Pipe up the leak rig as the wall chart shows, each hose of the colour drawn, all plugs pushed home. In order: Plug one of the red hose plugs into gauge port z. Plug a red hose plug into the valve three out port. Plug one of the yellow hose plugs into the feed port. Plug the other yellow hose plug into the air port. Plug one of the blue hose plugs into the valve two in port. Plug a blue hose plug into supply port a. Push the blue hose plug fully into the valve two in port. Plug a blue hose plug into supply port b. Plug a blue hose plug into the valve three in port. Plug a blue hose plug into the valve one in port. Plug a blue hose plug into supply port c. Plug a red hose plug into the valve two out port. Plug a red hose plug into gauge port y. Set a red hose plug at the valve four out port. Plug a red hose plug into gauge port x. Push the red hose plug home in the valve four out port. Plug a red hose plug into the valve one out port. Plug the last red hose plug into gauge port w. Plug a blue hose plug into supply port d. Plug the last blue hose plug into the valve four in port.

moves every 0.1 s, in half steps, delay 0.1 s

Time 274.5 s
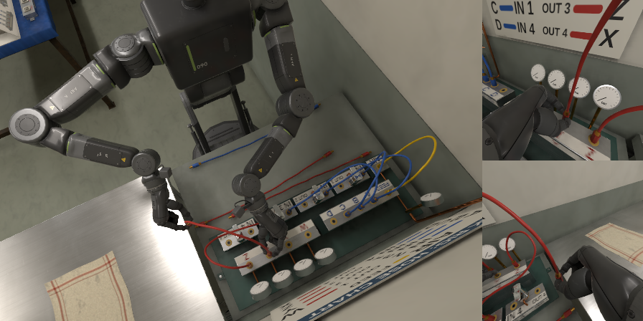C568 R446718283564572474463500407002t516534624i516558626m507545563r490543556l478542551e352664339 L509730263486571431406513532001t516463624i516440625m507455563r490457556l478458551e532699373

L501502503e502488495
L501506503e500492496
L501508503e497492497
L503510503e497492497
L503512503t500480492i504521492e497494497
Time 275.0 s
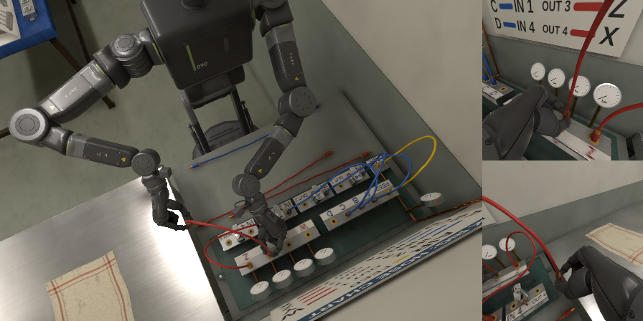C568 R446718283565572474463500407002t516534624i516558626m507545563r490543556l478542551e352663339 L508732263486571431406513532001t517463624i516440625m507455563r490457556l478458551e533695372

L503514503t500476490i505524490e497496497
Lt500473488i505528487e495498496
L502508501t501470485i506531484
Lt501467483i507534482
Lt502466482i507535480
